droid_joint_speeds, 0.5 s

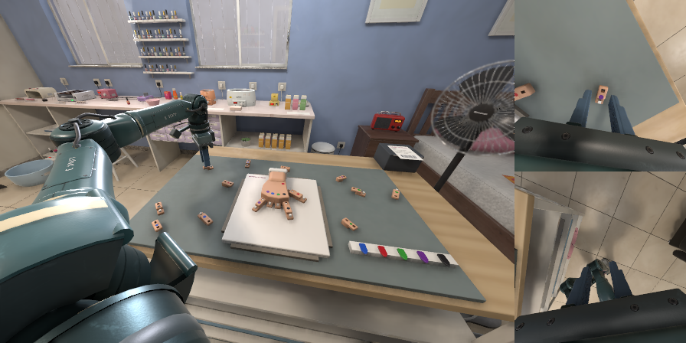R joints 115 78 -97 120 -76 102 68, 353 -342 116, 0 1 -100, -41 -91 -1, 30. L joints 110 78 -108 69 -87 93 151, 423 596 54, 1 0 -100, 34 94 0, 29. Torso joints 264. Base. Head 40 33. Camera 97 58 393, 64 54 -54, 65 -76 0

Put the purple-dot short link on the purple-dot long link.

[0.00, 0.00, 0.00, 0.00, 0.00, 0.00, 0.00, 0.73, -0.07, 0.01, -0.01, -0.01, 0.02, -0.09, -0.04, 0.73, 0.000, 0.000, 0.000, 0.000, 0.00, 0.00]
